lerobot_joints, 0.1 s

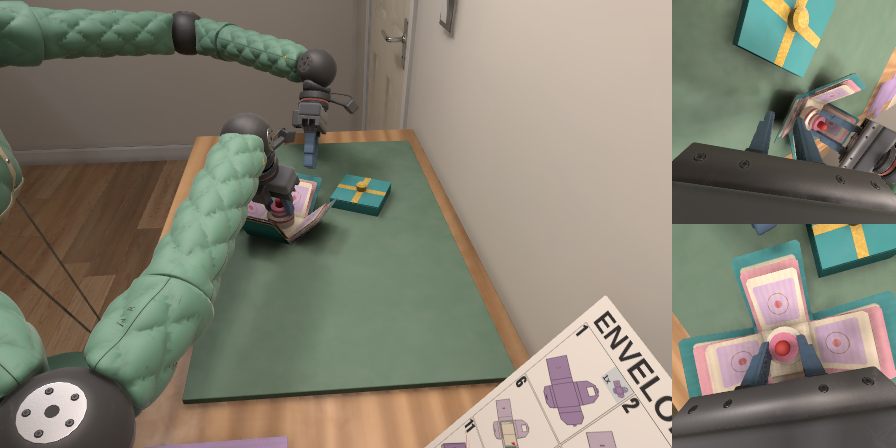R joints 67 46 -74 121 69 -73 15, 693 -76 56, 23 35 -91, 84 -55 0, 36. L joints 78 39 -82 97 -71 71 -147, 777 38 87, -19 -53 -82, -29 -77 57, 28. Torso joints 615. Base. Camera 641 -875 586, 17 79 -59, 98 -21 0
{"right_j1.pos": 67.1, "right_j2.pos": 46.3, "right_j3.pos": -74.0, "right_j4.pos": 120.9, "right_j5.pos": 69.1, "right_j6.pos": -72.8, "right_j7.pos": 15.4, "right_grip.pos": 33, "left_j1.pos": 78.2, "left_j2.pos": 38.6, "left_j3.pos": -82.1, "left_j4.pos": 96.9, "left_j5.pos": -71.1, "left_j6.pos": 70.8, "left_j7.pos": -147.4, "left_grip.pos": 26, "t1.pos": 615.0, "forward.pos": 0.0, "left.pos": 0.0, "turn_left.pos": 0.0}

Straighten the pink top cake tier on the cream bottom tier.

{"right_j1.pos": 67.2, "right_j2.pos": 46.8, "right_j3.pos": -73.8, "right_j4.pos": 121.3, "right_j5.pos": 69.4, "right_j6.pos": -72.9, "right_j7.pos": 15.3, "right_grip.pos": 30, "left_j1.pos": 78.2, "left_j2.pos": 38.6, "left_j3.pos": -82.1, "left_j4.pos": 96.9, "left_j5.pos": -71.2, "left_j6.pos": 70.8, "left_j7.pos": -147.3, "left_grip.pos": 26, "t1.pos": 615.0, "forward.pos": 0.0, "left.pos": 0.1, "turn_left.pos": 0.0}
